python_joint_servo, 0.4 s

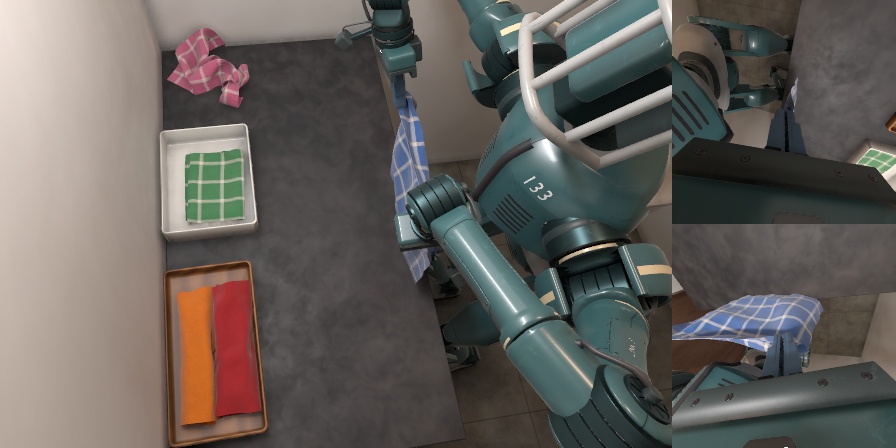R joints 105 77 -79 135 130 -92 62, 252 -214 281, -17 34 -92, 1 -94 -35, 3. L joints 141 33 -116 126 -36 70 159, 256 82 286, -24 -11 -96, 97 -6 -24, 2. Torso joints 325. Camera 511 372 1063, -12 -40 -91, -99 15 6
right.servo_j([1.838, 1.350, -1.380, 2.357, 2.265, -1.612, 1.077])
right.gripper.move(0.003)
left.servo_j([2.466, 0.578, -2.027, 2.201, -0.621, 1.230, 2.779])
left.gripper.move(0.002)
torso.move(0.325)

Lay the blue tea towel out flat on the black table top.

right.servo_j([1.831, 1.359, -1.383, 2.374, 2.261, -1.605, 1.085])
right.gripper.move(0.000)
left.servo_j([2.455, 0.576, -2.031, 2.220, -0.621, 1.212, 2.787])
left.gripper.move(0.000)
